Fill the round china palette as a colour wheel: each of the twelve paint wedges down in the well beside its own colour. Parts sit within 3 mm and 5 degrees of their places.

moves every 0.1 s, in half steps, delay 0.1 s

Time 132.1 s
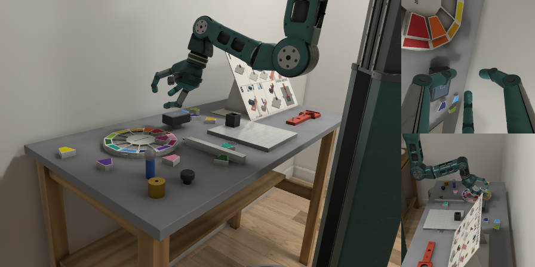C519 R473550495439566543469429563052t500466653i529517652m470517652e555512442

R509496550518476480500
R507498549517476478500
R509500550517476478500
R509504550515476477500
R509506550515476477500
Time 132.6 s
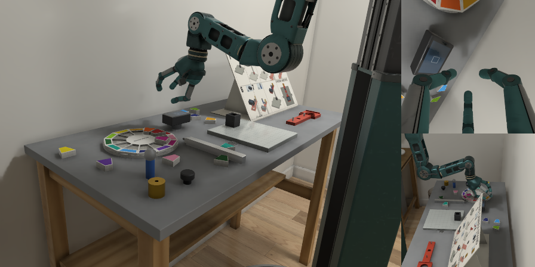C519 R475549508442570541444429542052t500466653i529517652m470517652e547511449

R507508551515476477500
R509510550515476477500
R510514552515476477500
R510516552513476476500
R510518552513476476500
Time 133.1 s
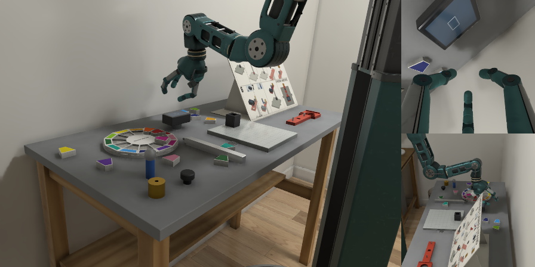C519 R478552521448576538423438518052t500466653i529517652m470517652e541509456

R513520552513476476500
R513524552513476476500
R511526551513476476500
R512528548513478476500
R511528544511478477500
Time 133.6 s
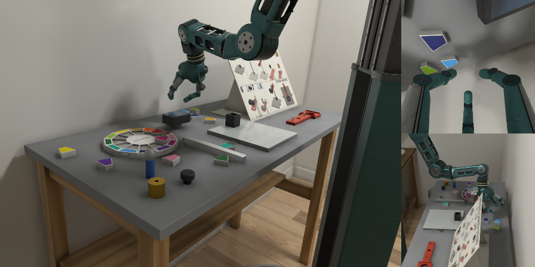C519 R481558534456582536411455493052t500466653i529517652m470517652e535506464

R509524533509478479500
R505518524509482481500
R502514513508486487500
R500508507506490491500
hold
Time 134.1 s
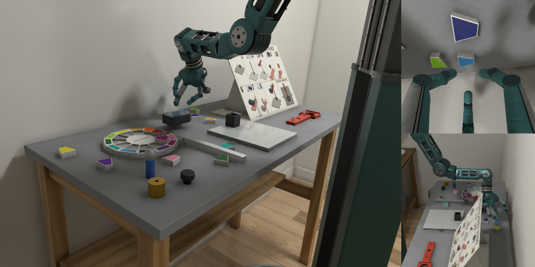C519 R483564543464586536407473474052t500466653i529517652m470517652e532503469

R500500500500498497500
hold
hold
R500518500
R502534499
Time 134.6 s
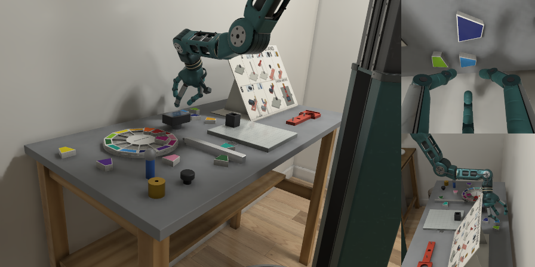C519 R483564543466587536407475471052t500466653i529517652m470517652e531503469

R502536499500498500500
R500526500
R500516500
R500510500
hold
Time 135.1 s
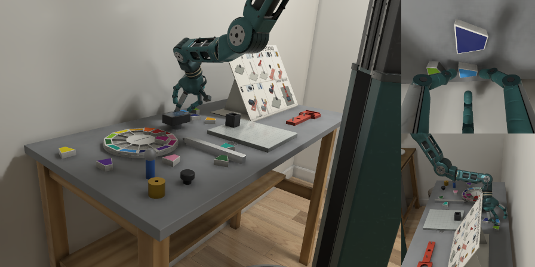C519 R483572543465587536408475470052t500466653i529517652m470517652e531502469

hold
hold
Rt500506500i495497500m505497500
Rt500512500i490495500m509495500
Rt500513500i490494500m510494500
Rt500501500i499499500m502499500
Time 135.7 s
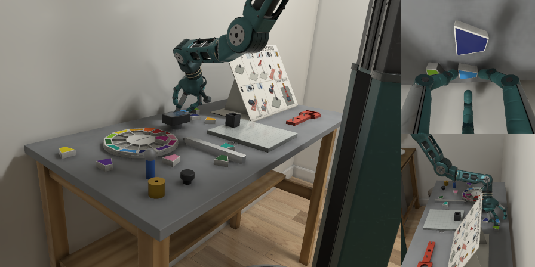C519 R483572543465587536408475470043t500471653i526515653m473515652e530502470

Rt500502497i495497497m502499498
R500502500t500503497i493496496m502499498
R500496500t500508497i490495496m506497497
R500486500m505497499
R498478497500506503500
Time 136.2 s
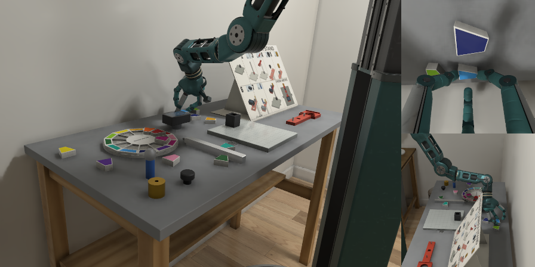C519 R483572543465587536408475470036t500472652i524514652m480512650e530502470

R494476495498512504500m501499500
R481472484497520507500
R464466469497528510500
R447466449496534512500
R437470435496534515500
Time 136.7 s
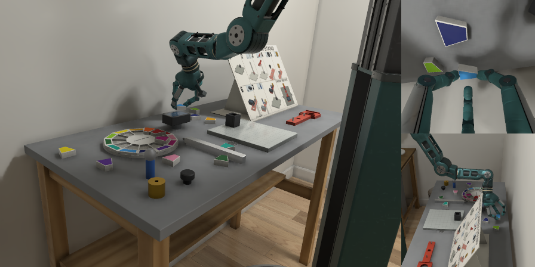C519 R480565539466586539406471484033t500472652i524514652m483510650e529502468

R434476424497534517500
R437480417497534517500
R440484412497532520500
R443488408497532520500
R449492407497532520500
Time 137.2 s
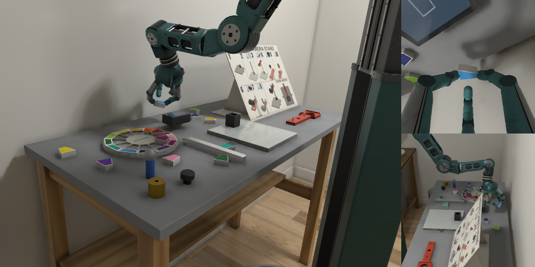C519 R464559520467582547411457513033t500472652i524514652m483510650e523502461

R451492407497534520500
R457494405494534519500
R460494406493534517500
R467494405490534514500
R472494405489534513500
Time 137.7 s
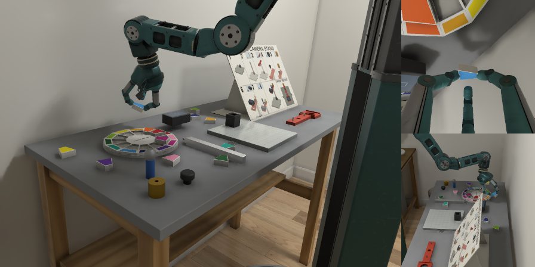C519 R452557496469578554427444539033t500472652i524514652m483510650e519502452

R475496405488536511500
R480496406487536509500
R487496406486536508500
R492494405483534504500
R496494407484534502500
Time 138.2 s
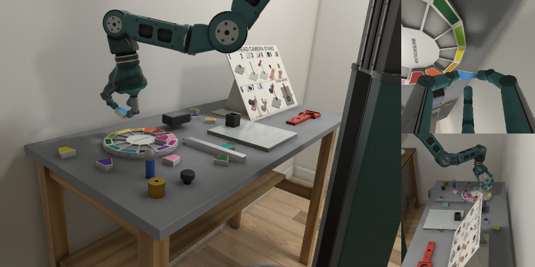C519 R446556471480582554449444565033t500472652i524514652m483510650e515501444

R501494408482536498500
R507494409482536495500
R513492410483534493500
R519492413483532490500
R525490414482532488500
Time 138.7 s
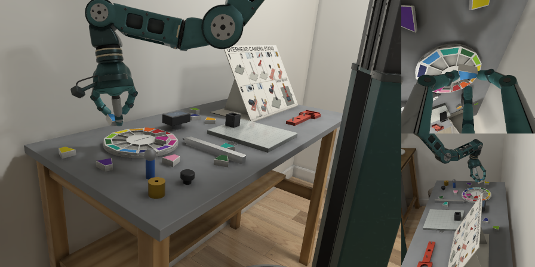C519 R448554446497589545471456585033t500472652i524514652m483510650e510498438

R532490414482532486500
R536488416484532484500
R543486418483532483500
R551486420485530482500
R559484421483530480500
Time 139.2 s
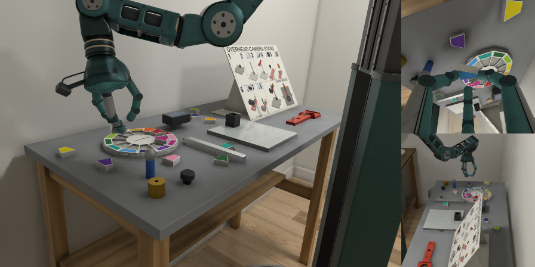C519 R457552424520593529493471596033t500472652i524514652m483510650e509497433

R565482422485530479500
R570480426485528479500
R576480427487528478500
R571480435488524479500
R557482450490520483500
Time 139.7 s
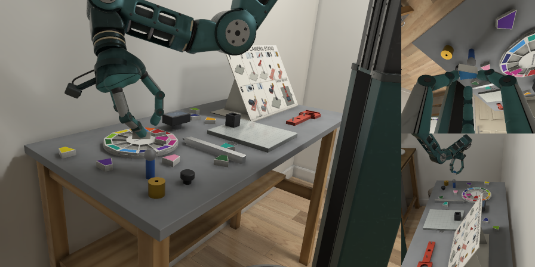C519 R474547403542590510514483598033t500472652i524514652m483510650e516501430

R535490470494512487500
R516496488
hold
hold
hold
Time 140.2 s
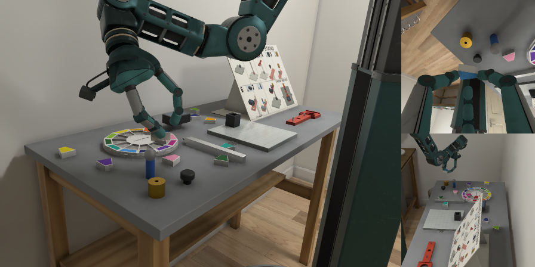C519 R483544396550586501522486597033t500472652i524514652m483510650e521503429

B501500496
B505500485
B510500468
R497500502500502500500 B514499451
B518499438
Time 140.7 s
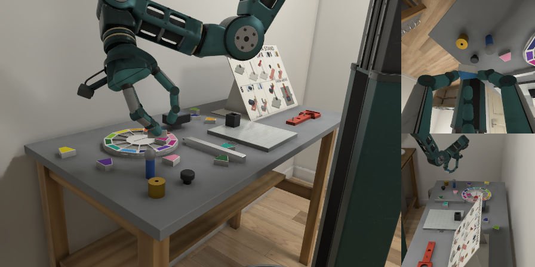C519 R480544400550587499525486596033t500472652i524514652m483510650e519503432

B521499430
R500500503 B522499428
B521499429
B518499436
B515499446
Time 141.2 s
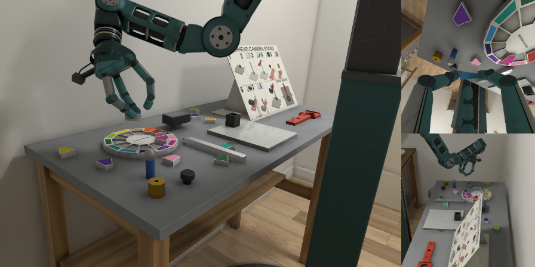C519 R464544428548586487548486587033t500472652i524514652m483510650e510503449

B511499462
B507500479
hold
R501500494
hold
